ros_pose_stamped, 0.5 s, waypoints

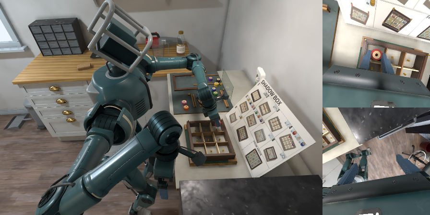R 299 -380 309, 0 1 -100, 0 -100 -1, 110. L 490 68 95, 40 8 -91, 20 -98 0, 29. Base. Camera 355 -660 834, -16 73 -67, 98 17 -5
right_pose: {position: {x: 0.2985, y: -0.3800, z: 0.3095}, orientation: {x: -1.000, y: -0.001, z: 0.000, w: 0.003}}
right_gripper: {position: 0.1100}
left_pose: {position: {x: 0.4898, y: 0.0680, z: 0.0954}, orientation: {x: -0.973, y: -0.099, z: -0.206, w: 0.020}}
left_gripper: {position: 0.0291}
base: {forward: 0.0000, left: 0.0000, turn_left: 0.000}

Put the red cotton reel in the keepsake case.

right_pose: {position: {x: 0.2985, y: -0.3800, z: 0.3094}, orientation: {x: -1.000, y: -0.001, z: -0.001, w: 0.003}}
left_pose: {position: {x: 0.4895, y: 0.0675, z: 0.0835}, orientation: {x: -0.973, y: -0.099, z: -0.206, w: 0.019}}
left_gripper: {position: 0.0000}
base: {forward: -0.0002, left: 0.0001, turn_left: 0.000}
